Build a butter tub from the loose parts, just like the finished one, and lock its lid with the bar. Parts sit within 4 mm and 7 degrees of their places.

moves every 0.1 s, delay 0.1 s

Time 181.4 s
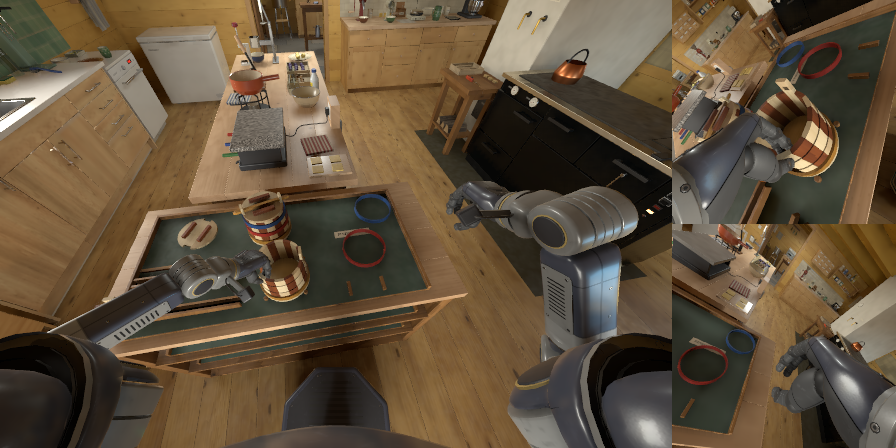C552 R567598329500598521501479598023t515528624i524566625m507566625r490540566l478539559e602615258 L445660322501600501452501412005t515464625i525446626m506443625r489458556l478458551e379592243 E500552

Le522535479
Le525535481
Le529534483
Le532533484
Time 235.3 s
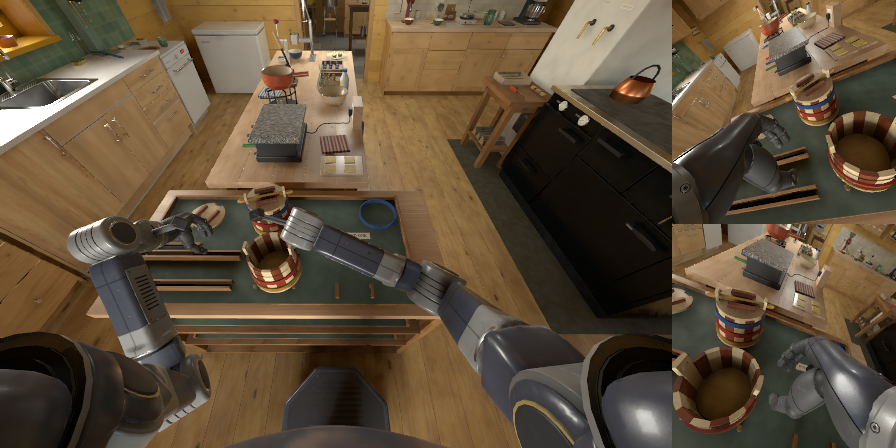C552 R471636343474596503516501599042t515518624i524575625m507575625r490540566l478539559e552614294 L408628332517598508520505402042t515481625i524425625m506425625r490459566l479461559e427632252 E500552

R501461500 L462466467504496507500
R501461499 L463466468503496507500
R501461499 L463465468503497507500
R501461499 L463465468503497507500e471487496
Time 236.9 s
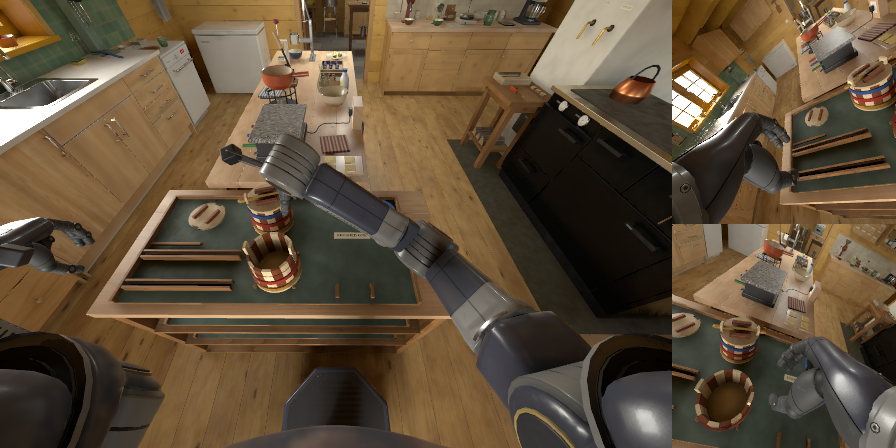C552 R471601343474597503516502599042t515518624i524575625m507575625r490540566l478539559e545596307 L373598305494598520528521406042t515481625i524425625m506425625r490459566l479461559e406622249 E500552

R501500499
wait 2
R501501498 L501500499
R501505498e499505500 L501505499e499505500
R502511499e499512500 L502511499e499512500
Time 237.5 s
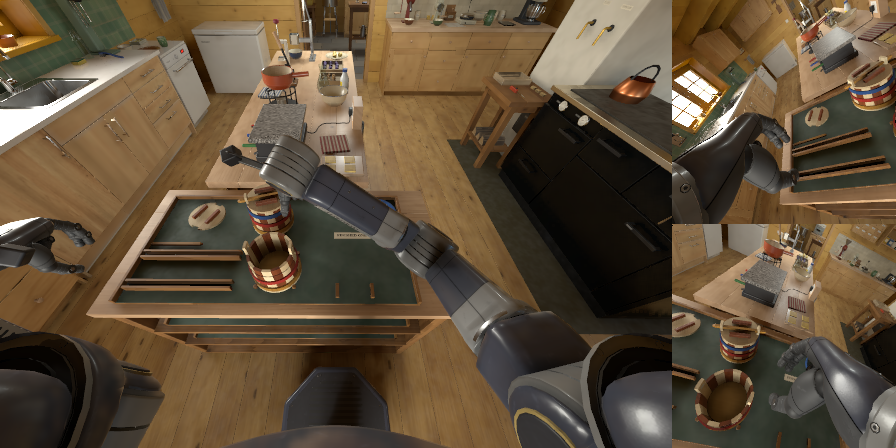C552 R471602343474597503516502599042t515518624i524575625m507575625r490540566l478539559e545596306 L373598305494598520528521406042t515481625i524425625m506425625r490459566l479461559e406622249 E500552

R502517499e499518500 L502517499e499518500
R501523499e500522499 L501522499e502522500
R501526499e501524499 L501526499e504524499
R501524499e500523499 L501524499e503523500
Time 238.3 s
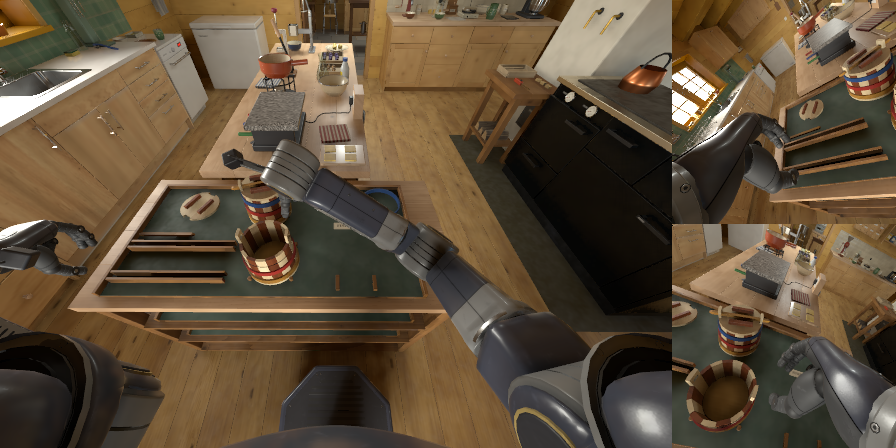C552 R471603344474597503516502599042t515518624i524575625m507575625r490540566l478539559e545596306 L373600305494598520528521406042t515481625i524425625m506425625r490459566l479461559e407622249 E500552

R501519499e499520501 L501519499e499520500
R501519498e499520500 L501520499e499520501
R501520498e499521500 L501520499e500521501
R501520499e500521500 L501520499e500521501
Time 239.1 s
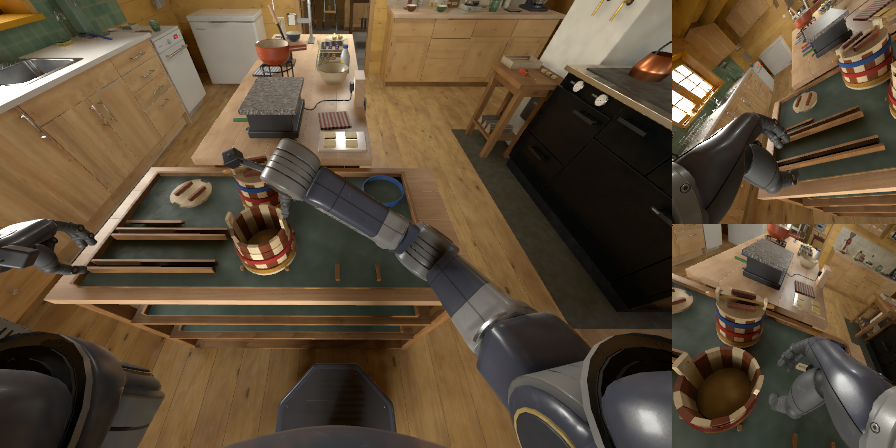C552 R471603343474597503516502599042t515518624i524575625m507575625r490540566l478539559e545596306 L373599305494598520528521406042t515481625i524425625m506425625r490459566l479461559e407622249 E500552

L501503499
hold
hold
hold
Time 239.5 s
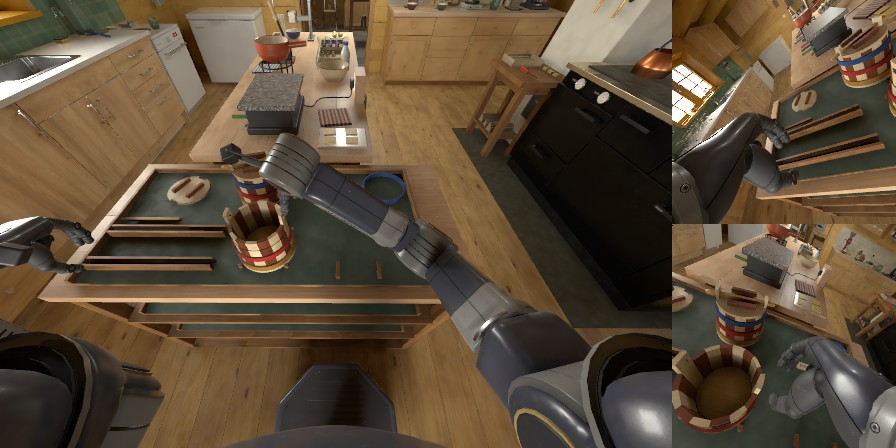C552 R471601343474596503516502599042t515518624i524575625m507575625r490540566l478539559e544596307 L373598305494598520528521406042t515481625i524425625m506425625r490459566l479461559e405622249 E500552

R501501499
hold
hold
hold
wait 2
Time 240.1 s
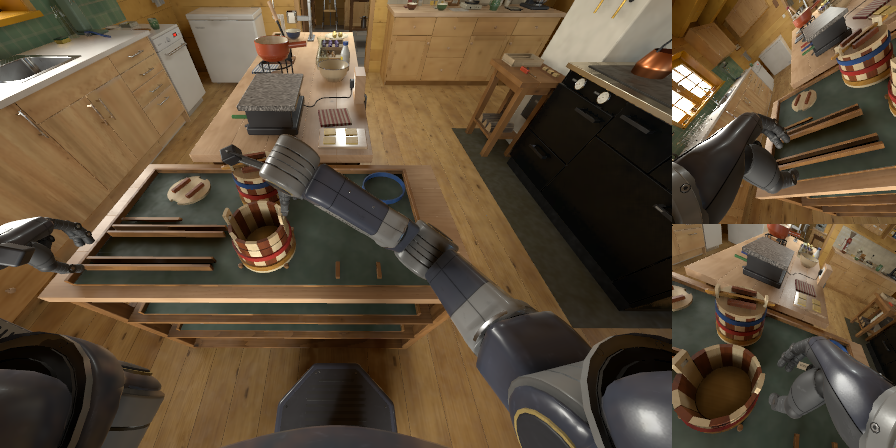C552 R471601343474597503516502599042t515518624i524575625m507575625r490540566l478539559e544596307 L373598305494598520528521406042t515481625i524425625m506425625r490459566l479461559e405622249 E500552

R508493505500500499500
R517488513500499498500
R530491526500498497500
R541497536500498497500
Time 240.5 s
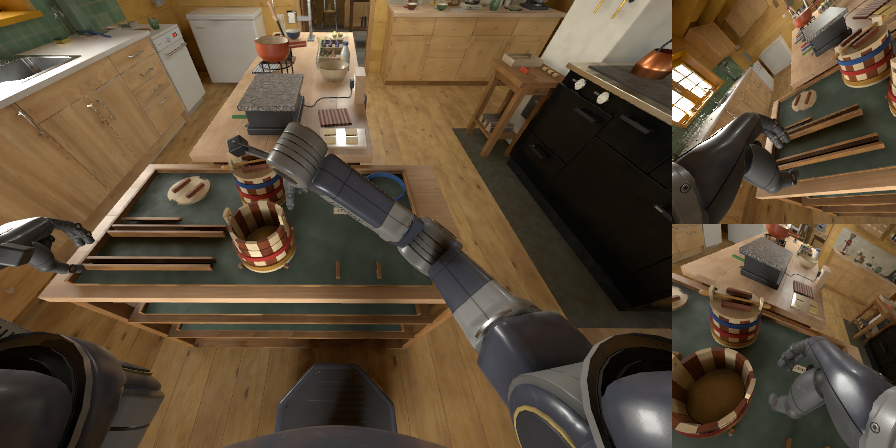C552 R476599348476597502515501599042t515518624i524575625m507575625r490540566l478539559e546595308 L373598305494598520528521406042t515481625i524425625m506425625r490459566l479461559e405622249 E500552

R546499540500498497500
R547499541500498497500e530494502
R546499540501498497500
R546499540501498496500
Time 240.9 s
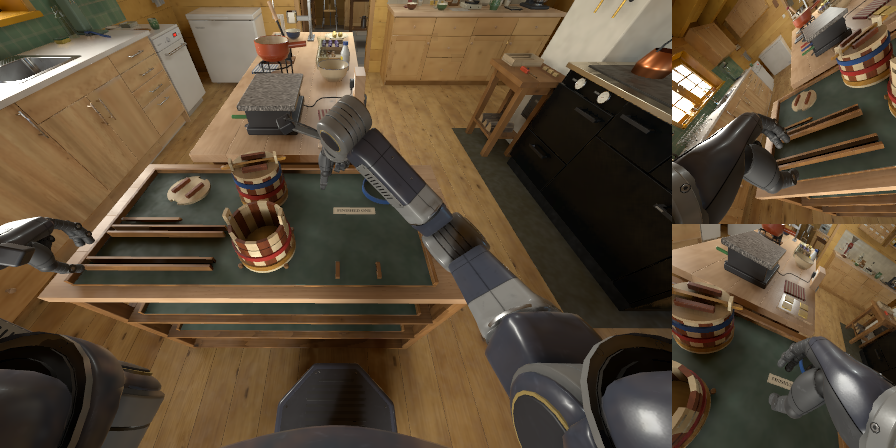C552 R495598366481598501512501599042t515518624i524575625m507575625r490540566l478539559e558593308 L373598305494598520528521406042t515481625i524425625m506425625r490459566l479461559e405622249 E500552

R546499540500498496500
R546499540500498497500
R547499541501498497500
R547500540501498496500
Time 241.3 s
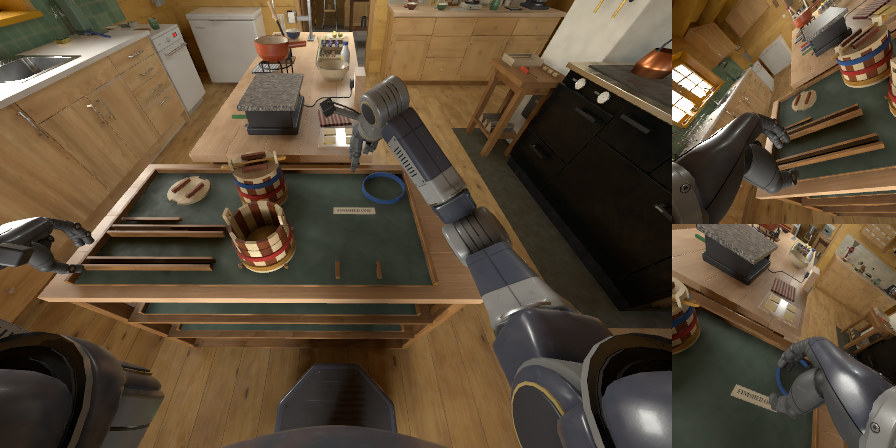C552 R515598384486599500508501600042t515518624i524575625m507575625r490540566l478539559e567589309 L373598305494598520528521406042t515481625i524425625m506425625r490459566l479461559e405622249 E500552

R545505539501498496500e510483504
R542513537501498496500
R532531528501498496500
R520548517500498496500
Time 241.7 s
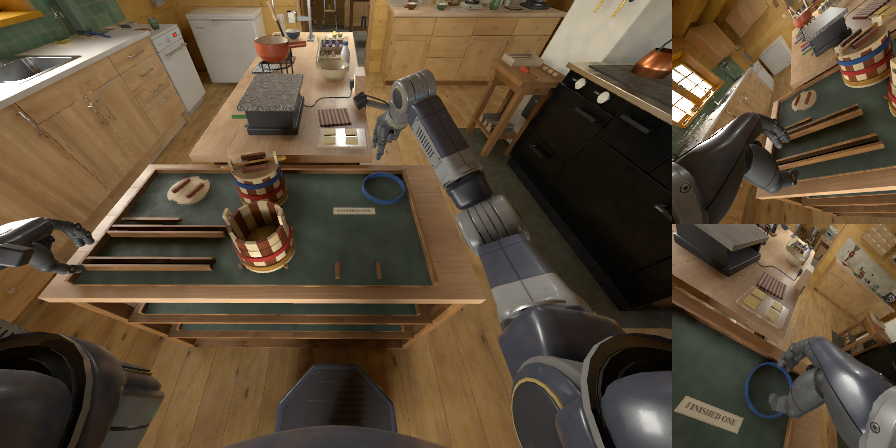C552 R534602401492600500505500600042t515518624i524575625m507575625r490540566l478539559e571583310 L373598305494598520528521406042t515481625i524425625m506425625r490459566l479461559e405622249 E500552

R509559507500498496500
R502561501501498496500
R499558498501498496500
R499551498501498497500
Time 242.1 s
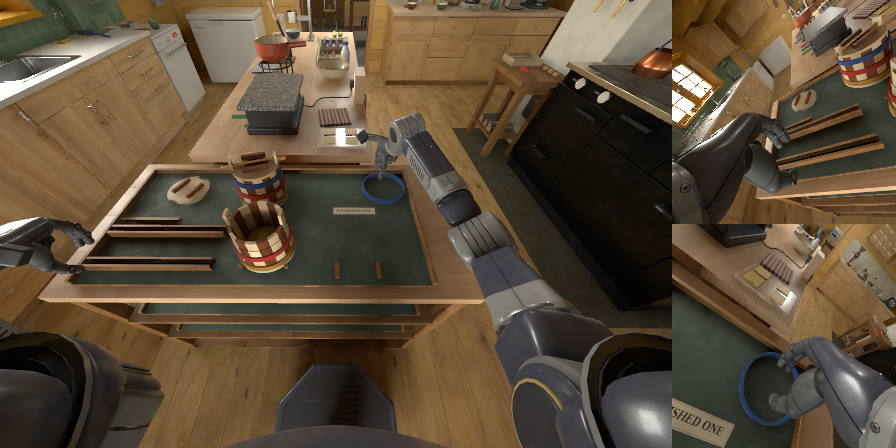C552 R538628404498600500502500600042t515518624i524575625m507575625r490540566l478539559e570591307 L373598305494598520528521406042t515481625i524425625m506425625r490459566l479461559e405622249 E500552

R500539498e497511496
R501526499
R501512499500500500500
hold
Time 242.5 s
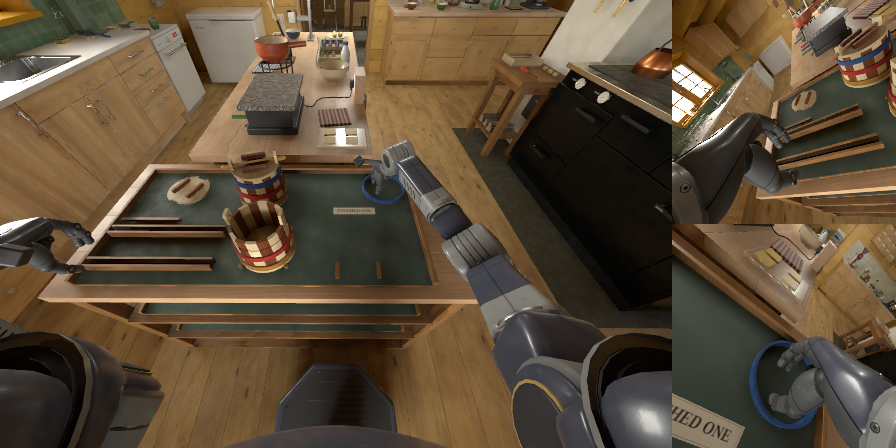C552 R538643404500600500500500600042t515518624i524575625m507575625r490540566l478539559e568597305 L373598305494598520528521406042t515481625i524425625m506425625r490459566l479461559e405622249 E500552

hold
R501499499
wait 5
R503502500
R504506501
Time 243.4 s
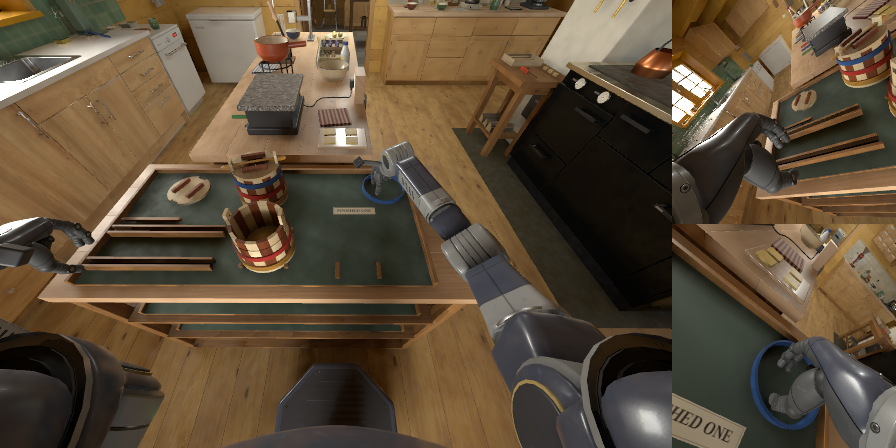C552 R538643404500600500500500600042t515518624i524575625m507575625r490540566l478539559e568597305 L373598305494598520528521406042t515481625i524425625m506425625r490459566l479461559e405622249 E500552

R503509500
R502510499
R501509499
R500506497
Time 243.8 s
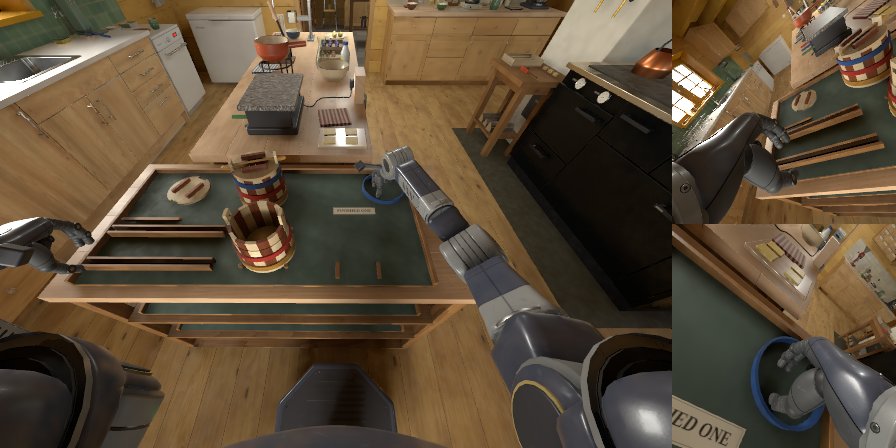C552 R539647405500600500500500600042t515518624i524575625m507575625r490540566l478539559e567598305 L373598305494598520528521406042t515481625i524425625m506425625r490459566l479461559e405622249 E500552

R496503489
R493501481
R492499476
R491499474
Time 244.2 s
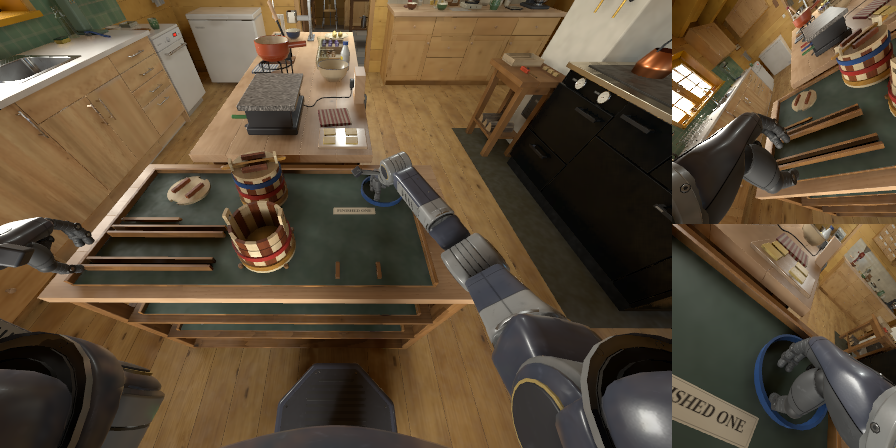C552 R536649399500600500500500600042t515518624i524575625m507575625r490540566l478539559e569601302 L373598305494598520528521406042t515481625i524425625m506425625r490459566l479461559e405622249 E500552

R491499474
R491500475
R491500477
R492499481e504507492
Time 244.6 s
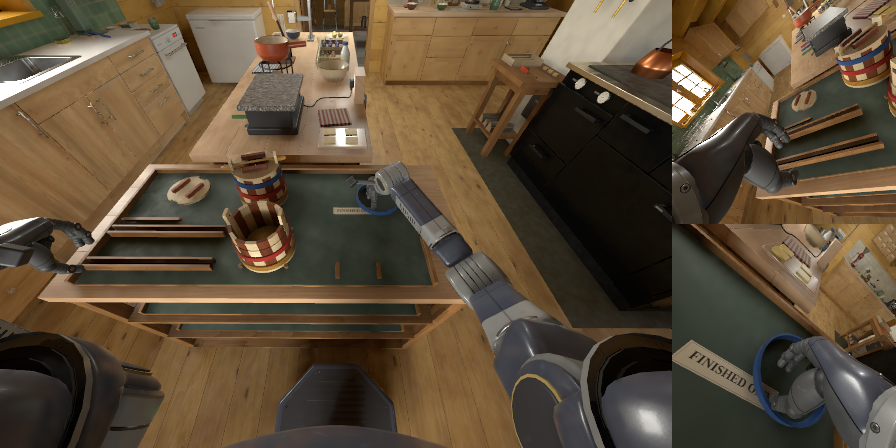C552 R532649389500600500500500600042t515518624i524575625m507575625r490540566l478539559e572609296 L373598305494598520528521406042t515481625i524425625m506425625r490459566l479461559e405622249 E500552

R497497490e504501498
R502494500
R503486503
R501480501
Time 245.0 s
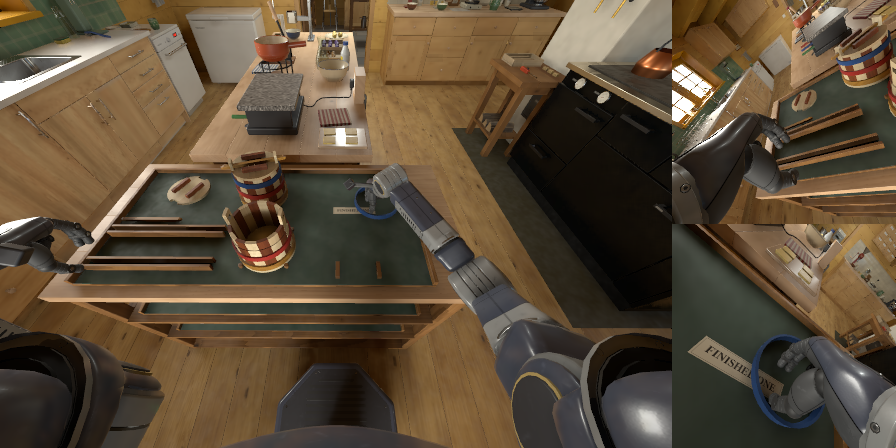C552 R531647386500600500500500600042t515518624i524575625m507575625r490540566l478539559e573610294 L373598305494598520528521406042t515481625i524425625m506425625r490459566l479461559e405622249 E500552

R500485499
hold
hold
hold
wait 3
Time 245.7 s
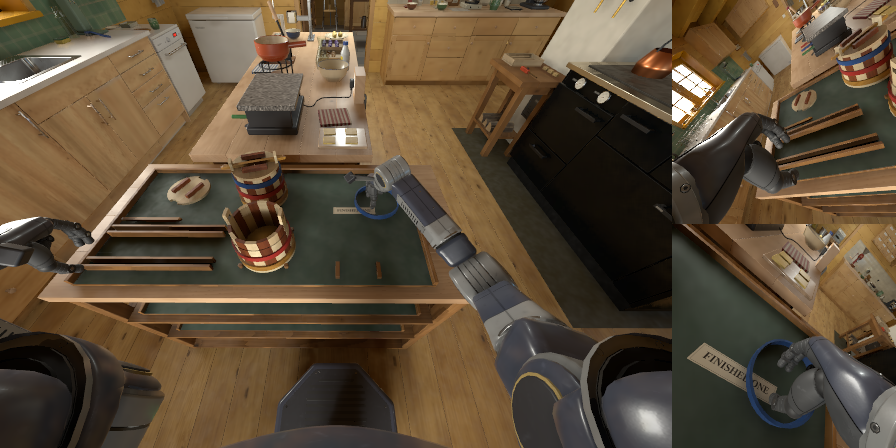C552 R531642386500600500500500600042t515518624i524575625m507575625r490540566l478539559e574608295 L373598305494598520528521406042t515481625i524425625m506425625r490459566l479461559e405622249 E500552

R501499500
hold
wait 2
R501497499 L509493503e495496500
R501495499500500501500 L519488509499500499500e490492498
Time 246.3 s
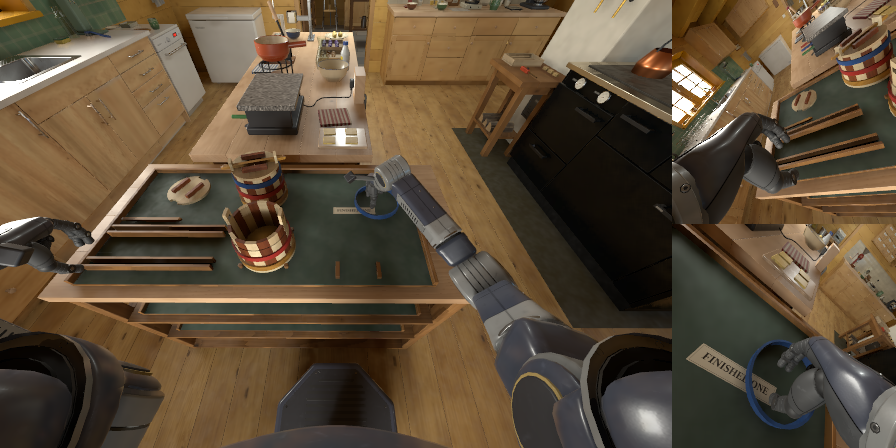C552 R531642386500600500500500600042t515518624i524575625m507575625r490540566l478539559e573608296 L373598305494598520528521406042t515481625i524425625m506425625r490459566l479461559e405622249 E500552

R501492499 L534491518499499498500e489492494
R501491499500499502500 L547497525499499497500e492494497
R502490499500499502500 L553499529e496496511
R504489500500499502500 L554499530500499497500e499496523
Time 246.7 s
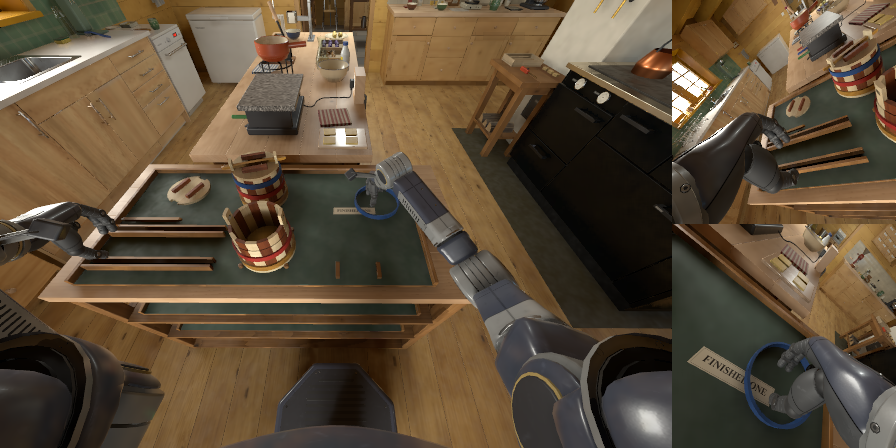C552 R531639386498600500500500600042t515518624i524575625m507575625r490540566l478539559e574607296 L386595313497598518529518406042t515481625i524425625m506425625r490459566l479461559e401619247 E500552

R508491501500499503500 L555499529499499497500
R511493503500499503500 L554499529499499497500
R514496505500499503500 L554499529500499497500
R516498505500499503500 L553499529500499497500
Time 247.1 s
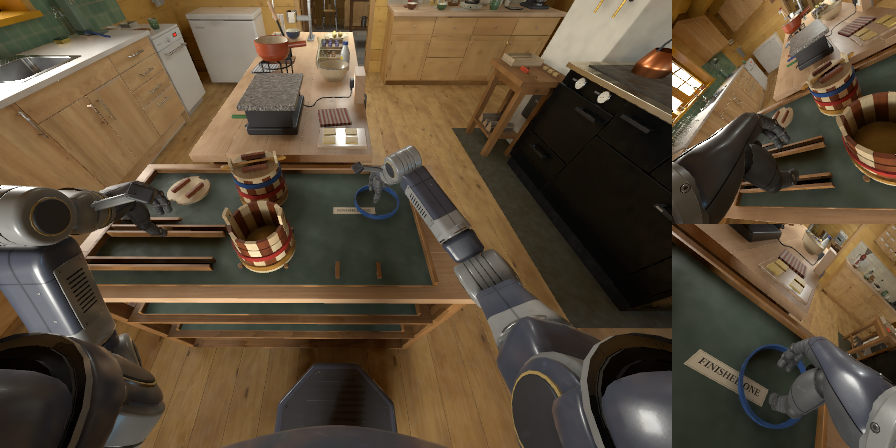C552 R533635387495600500498500600042t515518624i524575625m507575625r490540566l478539559e576606296 L410595326500599517531516406042t515481625i524425625m506425625r490459566l479461559e401616259 E500552

R517499505499499503500 L553499529499499497500
R517499506500499503500 L554500529499499497500e513485540
R517499506500499503500 L553500529500499497500e516485538
R517500505500499503500 L553499529500500497500e521485538
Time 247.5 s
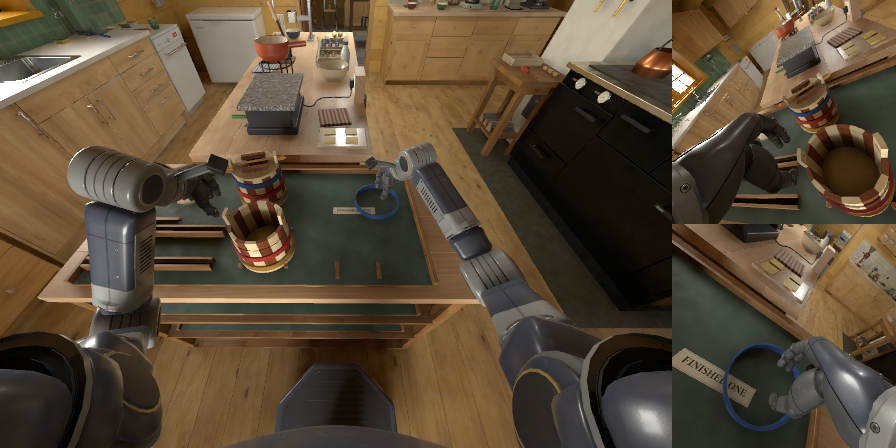C552 R540635390490600499496501600042t515518624i524575625m507575625r490540566l478539559e578606296 L433595339504599515533513407042t515481625i524425625m506425625r490459566l479461559e405611277 E500552

R516499505500499504500 L553499529499500497500e526485537
R517499505500499503500 L553499529499499497500e529485534
R517499505500499503500 L553499529500499497500e531485531
R516499505500499503500 L553500529500499497500e532484528
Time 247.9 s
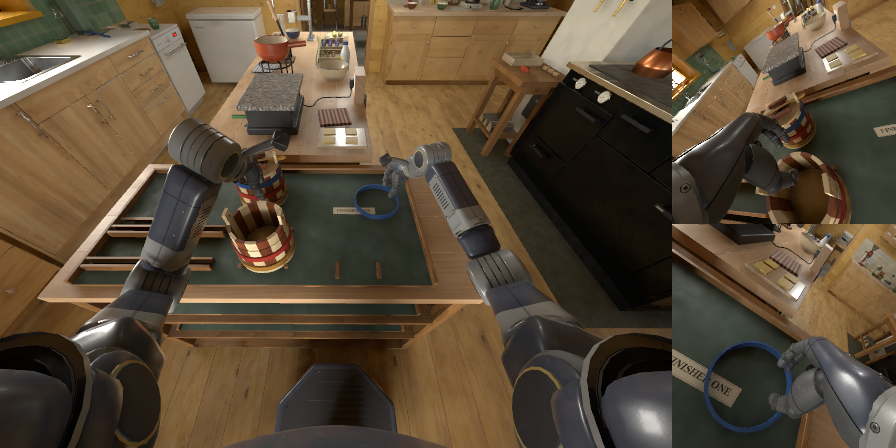C552 R547635393486599498495501600042t515518624i524575625m507575625r490540566l478539559e580604295 L456595352508599513535510407042t515481625i524425625m506425625r490459566l479461559e416604293 E500552

R516499506500499503500 L553500529500499497500
R516499506500499503500 L553499529500499497500
R516499505500499503500 L552499529500499497500
R515499505500499503500 L552499529500500497500
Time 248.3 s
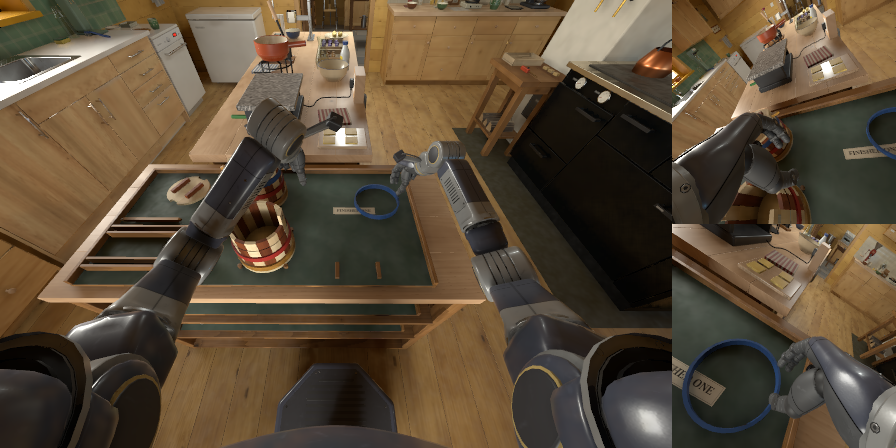C552 R554635396481598498493501600042t515518624i524575625m507575625r490540566l478539559e581602296 L479595365512599513537507407042t515481625i524425625m506425625r490459566l479461559e431597304 E500552

R514499505500499503500 L552500529500500497500e539477515
R513500504500499502500 L551502529500499497500
R509504502500499502500 L547511527500499497500
R505507501500499502500 L541524523499499496500
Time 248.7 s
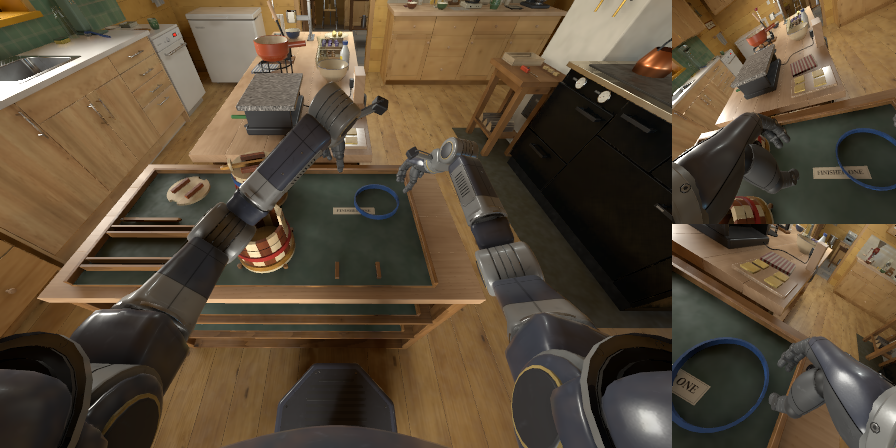C552 R560635398477597497491501600042t515518624i524575625m507575625r490540566l478539559e582600297 L502596379515598511538505408042t515481625i524425625m506425625r490459566l479461559e448588311 E500552

R501508500 L526541516499499496500
R499507499500500501500 L511554508500499496500
R498508498 L501561502500499496500
R498507498 L498561499500499497500
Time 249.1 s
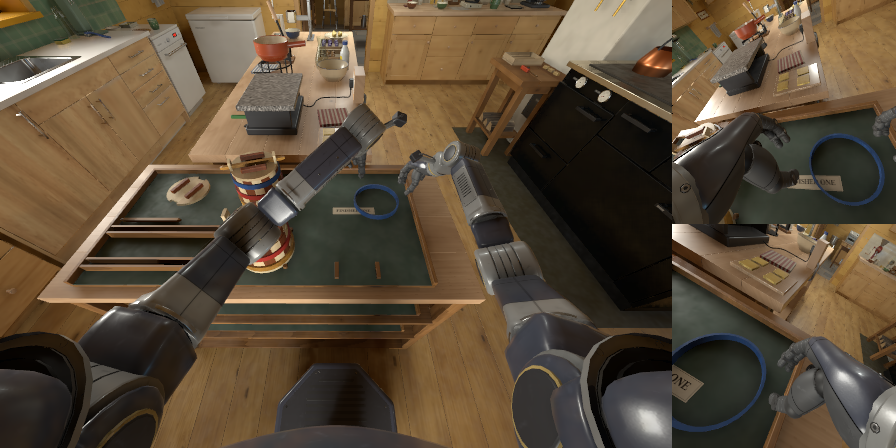C552 R561639399474597497490501600042t515518624i524575625m507575625r490540566l478539559e581600297 L515612386520598510540501408042t515481625i524425625m506425625r490459566l479461559e458590309 E500552

R499506498 L497556499500499497500
R500505499 L498550499
R500504499 L498538498499500499500
R499503498 L498526498500500499500
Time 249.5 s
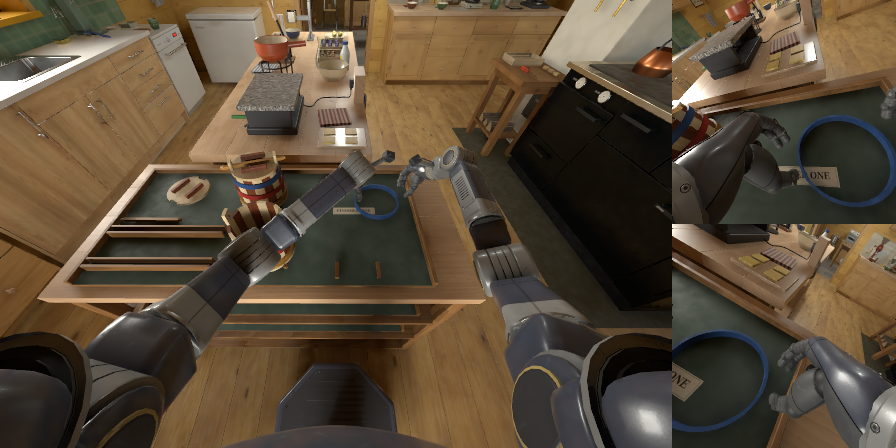C552 R561642399474597496491501600042t515518624i524575625m507575625r490540566l478539559e581601297 L516637386523597509541499409042t515481625i524425625m506425625r490459566l479461559e457601303 E500552

L498513499
hold
hold
R499499499
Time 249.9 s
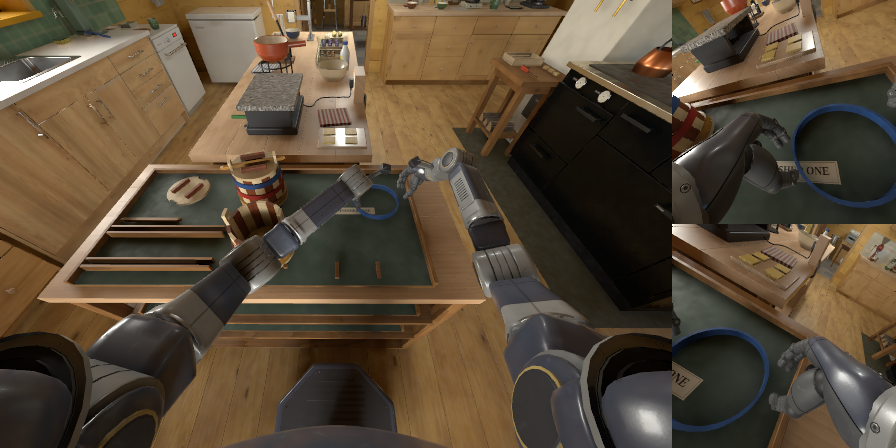C552 R561643399474597496491501600042t515518624i524575625m507575625r490540566l478539559e581601297 L515644386524597509541499409042t515481625i524425625m506425625r490459566l479461559e457603302 E500552

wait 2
R498498499
R497498498 L498498498
hold
L498499499
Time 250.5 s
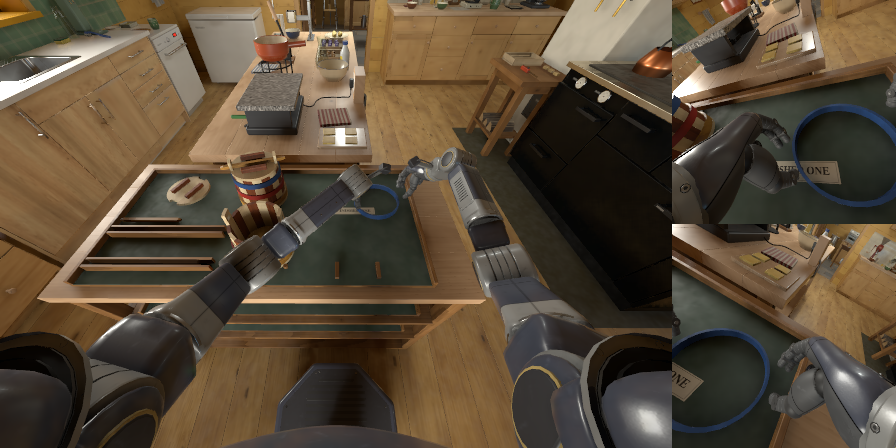C552 R561643399474597497491501600042t515518624i524575625m507575625r490540566l478539559e581601297 L515644386524597509541499409042t515481625i524425625m506425625r490459566l479461559e457604301 E500552

hold
hold
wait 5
R497504499 L497505499
R496510499 L496510499
